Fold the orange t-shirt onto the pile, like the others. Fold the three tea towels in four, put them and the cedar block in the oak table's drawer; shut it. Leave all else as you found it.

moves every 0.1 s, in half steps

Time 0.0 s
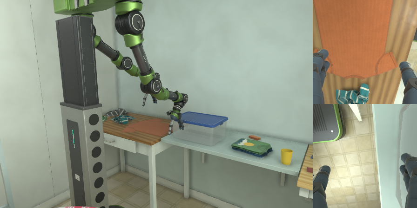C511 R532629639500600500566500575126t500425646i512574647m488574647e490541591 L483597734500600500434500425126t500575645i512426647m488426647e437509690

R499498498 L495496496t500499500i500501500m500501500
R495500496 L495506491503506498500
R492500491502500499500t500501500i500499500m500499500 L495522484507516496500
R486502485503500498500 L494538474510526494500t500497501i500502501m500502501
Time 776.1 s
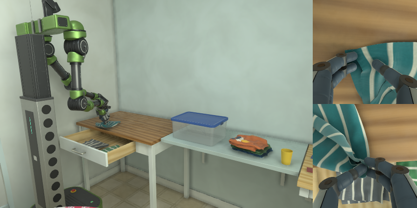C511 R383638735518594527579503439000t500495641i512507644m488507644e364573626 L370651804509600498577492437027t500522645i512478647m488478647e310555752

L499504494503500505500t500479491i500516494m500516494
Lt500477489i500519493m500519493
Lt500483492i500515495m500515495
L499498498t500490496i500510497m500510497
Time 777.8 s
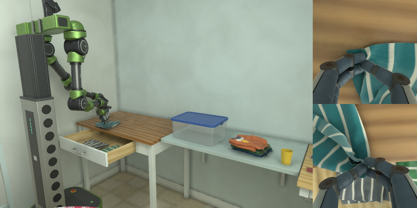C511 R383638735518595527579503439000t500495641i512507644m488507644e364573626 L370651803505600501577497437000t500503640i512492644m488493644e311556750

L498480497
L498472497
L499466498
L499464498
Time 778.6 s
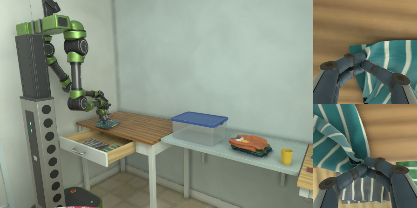C511 R383638735518594527579503439000t500495641i512507644m488507644e364573626 L370644803505600501577497437000t500503640i512492644m488493644e308559746

L494506501500494504500
L490512503502488508500
L490522503504488511500
L495526503508494514500
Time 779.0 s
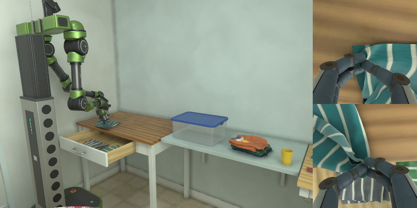C511 R383638735518594527579503439000t500495641i512507644m488507644e364573626 L369647804500600502581501441000t500503640i512492644m488493644e309559747

L497524502510498513500
L497518499508500509500t500488494i500512495m500511495
L496512500t500490496i500511496m500510496
L494506501500500500500t500491496i500510496m500509496
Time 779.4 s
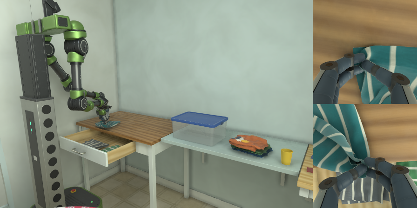C511 R383638735518594527579503439000t500495641i512507644m488507644e364573626 L368650804495600506580507441000t500503640i512492644m488493644e310558747

L492502502498500497500t500496499i500506498m500505498
L490500503t500506503i500498501m500497501
L490498503498500497500t500515505i500491502m500490503
L491498505498500497500
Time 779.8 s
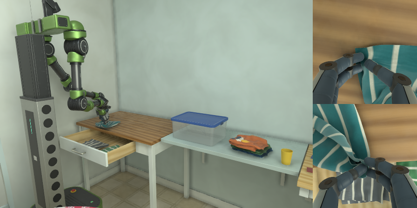C511 R383638735518594527579503439000t500495641i512507644m488507644e364573626 L367650805497600504581505441007t500511644i512488646m488488646e310558748

L491498505t500515503i500489501m500488502
L491498505t500506501i500496500m500496500
L492498502499500498500t500508500i500493500m500493500
L492498502t500503500i500496500m500497500
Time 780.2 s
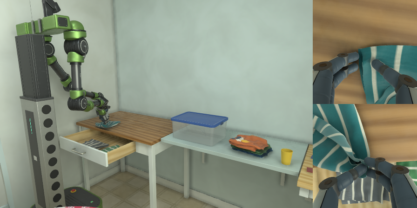C511 R383638735518594527579503439000t500495641i512507644m488507644e364573626 L366650806498600504581504441026t500522646i512480646m488479647e309557749

L494498501t500505500i500494500m500494500
L494496501499500498500
L497490499498500497500
L499486498496500493500t500500499i500500501m500500499
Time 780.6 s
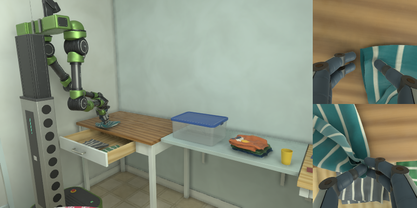C511 R383638735518594527579503439000t500495641i512507644m488507644e364573626 L365650806499600503581502441034t500526646i512475646m488475647e309557749

L504484495495500491500t500499500i500501500m500501500
L508488493494500490500
L507496491492500491500
L505504492492500491500
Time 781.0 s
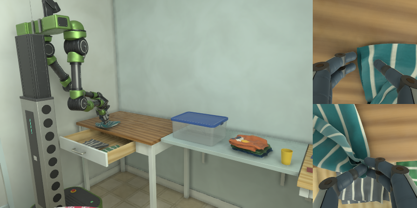C511 R383638735518594527579503439000t500495641i512507644m488507644e364573626 L366648806505600499581496441032t500525646i512476647m488476647e308558749

L501506495
hold
hold
hold
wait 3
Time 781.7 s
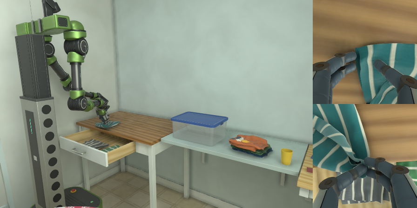C511 R383638735518594527579503439000t500495641i512507644m488507644e364573626 L367649805507600497581493441032t500525646i512476646m488476647e308557751

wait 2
L498504497499500498500
L498510497498500497500
L498514497
L499512498
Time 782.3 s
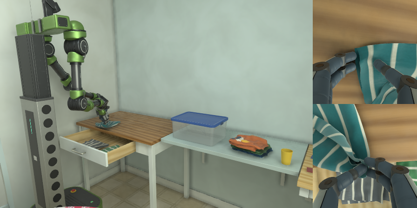C511 R383638735518594527579503439000t500495641i512507644m488507644e364573626 L366651805508600496580491441032t500525646i512476646m488476646e309556752

L499508498
Lt500499500
L501504497t500493498i500504499m500504499
L502504496499500498500t500487496i500509498m500509498
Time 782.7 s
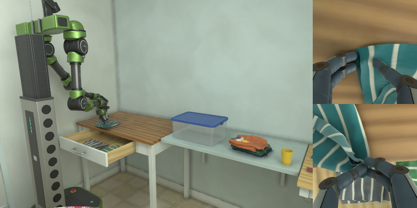C511 R383638735518594527579503439000t500495641i512507644m488507644e364573626 L366651805508600496581492441026t500521645i512478646m488478645e309555753

L504504495498500497500t500480492i500515496m500515496
Lt500481492i500516495m500515495
L503500493498500497500t500483492i500516495m500515495
L501496495498500497500t500489495i500512496m500512496
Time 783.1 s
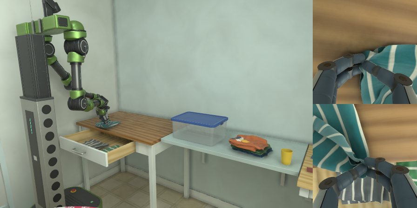C511 R383638735518595527579503439000t500495641i512507644m488507644e364573626 L367652805509599495580489441000t500504638i512492642m488491642e309555754

L501496495498502497500t500492497m500509497
L502498496t500491497m500510497
L502498496499500498500t500489495i500510496m500511496
L504498495499500498500t500489495i500511496
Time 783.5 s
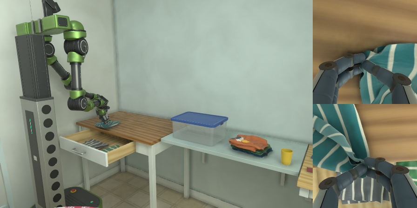C511 R383638735518594527579503439000t500495641i512507644m488507644e364573626 L368652804511599494580488441000t500504639i512492643m488492643e310554754

L504498495t500488494i500512495m500512495
L503498493
L503498493t500487494i500513495m500513495
L503498493501500502500
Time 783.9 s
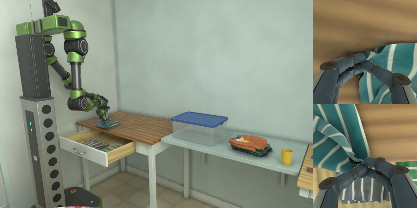C511 R383638735518594527579503439000t500495641i512507644m488507644e364573626 L368652804511599494580487441000t500504640i512493644m488492644e310554754

hold
L502498496t500486493i500514494m500514494
L501498497501500502500
hold
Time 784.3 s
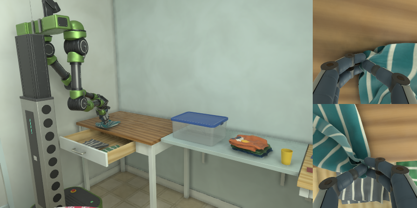C511 R383638735518594527579503439000t500495641i512507644m488507644e364573626 L369652804510599494580488441000t500504641i512493644m488493644e310554754

Lt500485492i500515493m500515493
hold
L499494498
L498488497
L499480498
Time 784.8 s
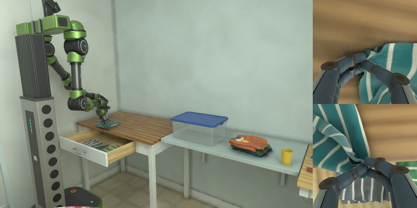C511 R383638735518595527579503439000t500495641i512507644m488507644e364573626 L369651804510599494580489441000t500504641i512493645m488493644e310555753

L498474497
L499464498
L499460498
L499468498
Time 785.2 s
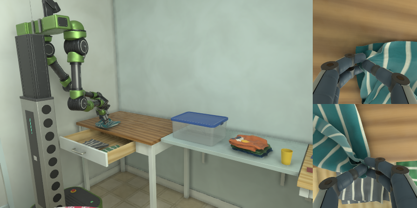C511 R383638735518594527579503439000t500495641i512507644m488507644e364573626 L369646803510599495580489441000t500504641i512493645m488493644e308558750

hold
hold
hold
hold
L503504493505500504500
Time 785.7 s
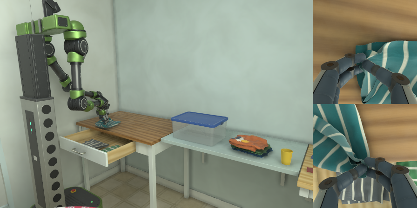C511 R383638735518595527579503439000t500495641i512507644m488507644e364573626 L369644804510599494580489441000t500504641i512493645m488493644e307558749

L507510491509500511500
L508520490516500519500
L508524493519498524500
L504524495517498520500
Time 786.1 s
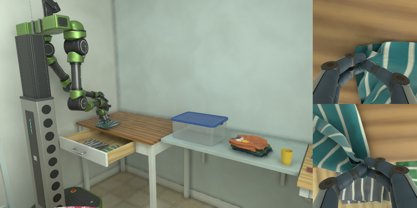C511 R383638735518594527579503439000t500495641i512507644m488507644e364573626 L370648803500600502581502441000t500504641i512493645m488493644e309559747

L502520496511500514500
L499512498t500490496i500510496m500510496
L496506500500500500500t500503502i500500499m500499500
L492502502t500511504i500493502m500493502
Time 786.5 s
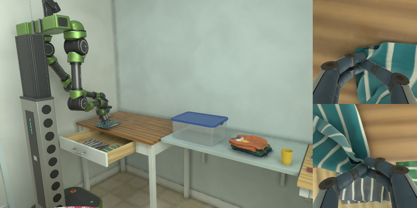C511 R383638735518594527579503439000t500495641i512507644m488507644e364573626 L370650803496600505581507441000t500504642i512492645m488492645e311558746

L490500503498500497500t500514505i500492502m500492502
L492498502498500497500t500515504i500489502m500489502
L492498502498500497500t500507502i500494501m500494501
L491498505t500506500i500494500m500493500
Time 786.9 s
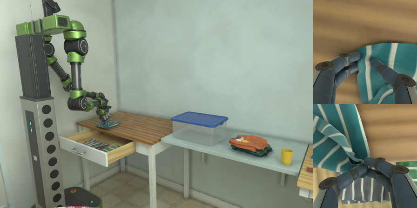C511 R383638735518594527579503439000t500495641i512507644m488507644e364573626 L369650804497600504581504441020t500519646i512482647m488482647e310558747

L490498503499500498500t500502500i500497500m500497500
L491498505499500498500t500506500i500494500m500494500
L490498503t500503500i500497500m500497500
L492498502499500498500t500505500i500496500m500496500
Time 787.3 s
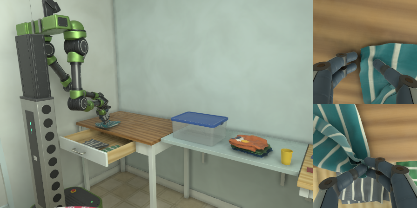C511 R383638735518594527579503439000t500495641i512507644m488507644e364573626 L367650805498600504581503441029t500524646i512478647m488477647e310558748

Li500497500
L499492498499500498500
L502486496499500498500t500500499i500500499m500500499
L510482489498500497500i500501500
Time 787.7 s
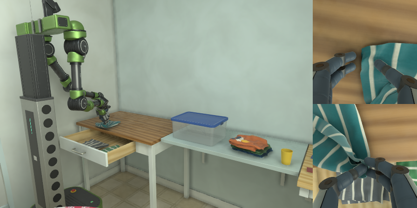C511 R383638735518594527579503439000t500495641i512507644m488507644e364573626 L367649805499600503581503441034t500526646i512475647m488476647e309558748

L516482484497500495500
L521490480
L520500483m500500501
L513504487
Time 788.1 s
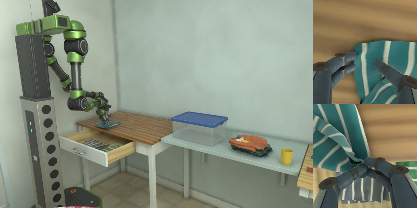C511 R383638735518594527579503439000t500495641i512507644m488507644e364573626 L370648802501600502581500441032t500525645i512476647m488476646e309559746

hold
hold
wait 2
L501506497
L504514495
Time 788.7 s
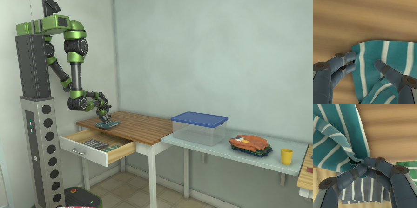C511 R383638735518594527579503439000t500495641i512507644m488507644e364573626 L371649802501600502581500441032t500525645i512476647m488476647e310559746

L504518495
L504518495501500502500
L501512497
Li500501500m500501500
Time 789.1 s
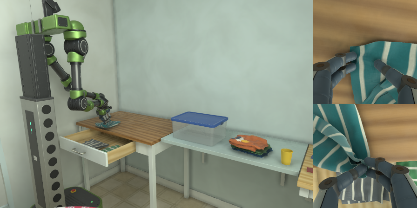C511 R383638735518594527579503439000t500495641i512507644m488507644e364573626 L372651801501600502581500441032t500525645i512476647m488476647e311557748

L498506497t500493498i500507498m500506498
Lt500485495i500513496m500512496
Lt500479492i500517494m500517495
Lt500486495i500512497m500512497
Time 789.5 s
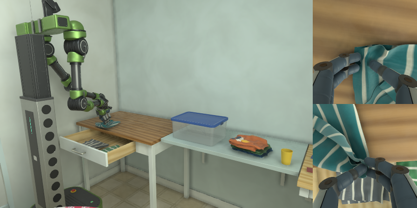C511 R383638735518595527579503439000t500495641i512507644m488507644e364573626 L372652801500600502581501441010t500513641i512487643m488485643e312557748

Lt500496500i500504500m500506500
Lt500502502m500501501
Lt500504503i500497502m500498502
Lt500509504i500492503m500493503
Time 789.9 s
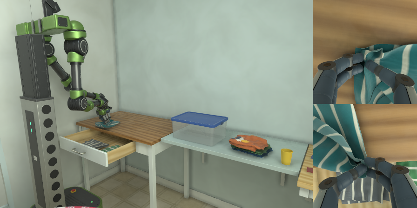C511 R383638735518594527579503439000t500495641i512507644m488507644e364573626 L372652801500600502581501441002t500509641i512491643m488490643e311557748

Lt500512504i500489503m500489503
Lm500488503
L499502498t500507502i500492501m500488503
Li500496501m500491503
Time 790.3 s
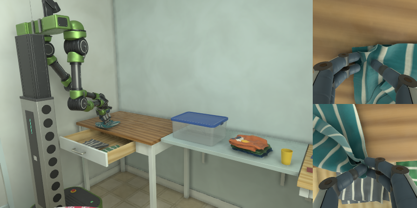C511 R383638735518594527579503439000t500495641i512507644m488507644e364573626 L372652801501600502581501441020t500519645i512481646m488484645e312557748

Li500497501m500491503
Lt500502501m500494503
Lt500492498i500506499m500503500
Lt500482493i500514495m500511497
Lt500475488i500520492m500517494
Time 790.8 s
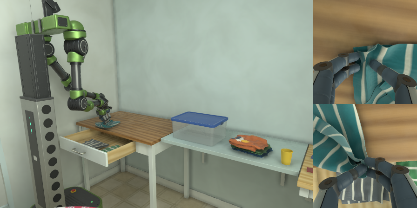C511 R383638735518594527579503439000t500495641i512507644m488507644e364573626 L372652801500600502581501441011t500513643i512484645m488486644e312557748

Lt500483492i500515494m500514495
Lt500495499i500506499m500506499
Lt500498500i500504500m500503500
Lt500500501i500501500m500501501
Lt500506503i500497501m500496502
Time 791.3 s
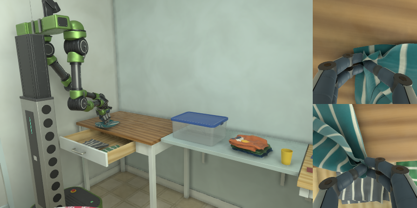C511 R383638735518594527579503439000t500495641i512507644m488507644e364573626 L372652801500600502581501441000t500507641i512490644m488491644e312557748

Lt500508504i500495502m500494503
Lt500509504m500493503
Lt500501501i500499501m500497502
Lt500492497i500507498m500504499
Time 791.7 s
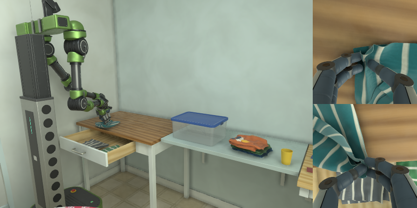C511 R383638735518594527579503439000t500495641i512507644m488507644e364573626 L372652801501600502581501441007t500512644i512487646m488490644e312557748

Lt500483492i500514495m500511496
Lt500479489i500517493m500515494
L499500498501500502500t500482490i500515493m500514494
Lt500482490
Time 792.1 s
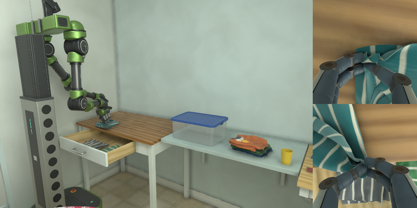C511 R383638735518594527579503439000t500495641i512507644m488507644e364573626 L372652801500600502581501441000t500507642i512492644m488493643e312557748

hold
hold
L499498498
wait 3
L499496498
L499490498
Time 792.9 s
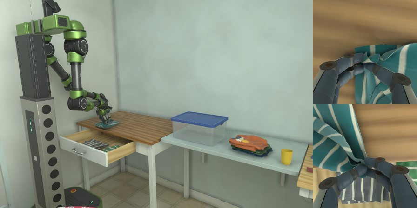C511 R383638735518594527579503439000t500495641i512507644m488507644e364573626 L372652801500600502581502441000t500507642i512492644m488493643e312557748

L499484498
L499476498
L499470498
L499460498
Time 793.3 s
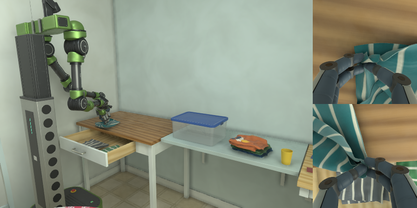C511 R383638735518594527579503439000t500495641i512507644m488507644e364573626 L372648801500600502581502441000t500507642i512492644m488493643e311558746

L499464498
L499474498
L498488497
hold
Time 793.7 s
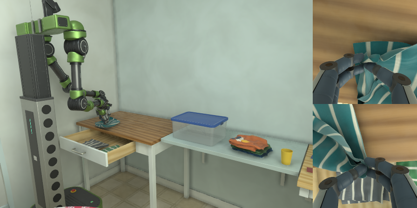C511 R383638735518594527579503439000t500495641i512507644m488507644e364573626 L372644801500600502581502441000t500506642i512492644m488493643e309560744

hold
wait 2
L502504496499500498500
L506512494498500497500
L506522494
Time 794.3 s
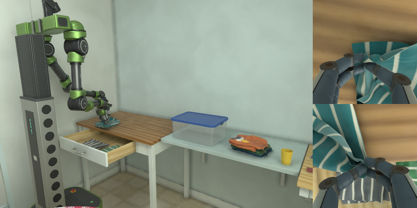C511 R383638735518594527579503439000t500495641i512507644m488507644e364573626 L372645801501600502581500441000t500506642i512492644m488493643e309560745

L504528495
L502526496501500502500
L501520497505500504500t500484491i500513494m500512495
L498512497t500487494i500511496m500510497
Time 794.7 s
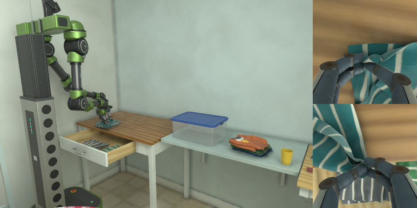C511 R383638735518595527579503439000t500495641i512507644m488507644e364573626 L373650800500600502581502441000t500507642i512492644m488493644e311558746

L498508497501500502500t500489494i500510496m500509497
L498502497499500498500t500493497i500506498m500505498
L499500498t500503501i500498501m500496501
Lt500511503i500491502m500490502
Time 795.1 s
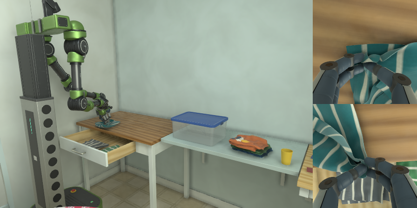C511 R383638735518594527579503439000t500495641i512507644m488507644e364573626 L373650800500600502581501441000t500508643i512491645m488491645e311558746

Lt500511503
Lt500513503i500488502m500488502
Lt500506501i500495501m500495501
Lt500507500i500493500m500492500
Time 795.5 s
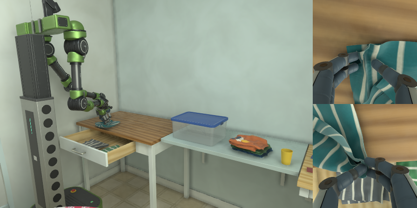C511 R383638735518594527579503439000t500495641i512507644m488507644e364573626 L373650800500600502581501441023t500521646i512481647m488481647e311558746

Lt500503500i500497500m500497500
Lt500505500i500495500m500495500
hold
Li500497500
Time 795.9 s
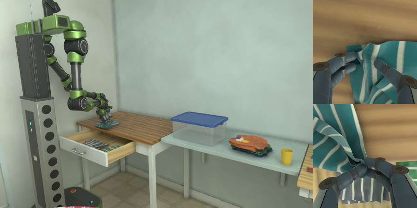C511 R383638735518594527579503439000t500495641i512507644m488507644e364573626 L373650800500600502581501441033t500526646i512476647m488476647e311558746

hold
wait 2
L499490498
L497484499t500498500i500501500m500501500
L492478502t500499500
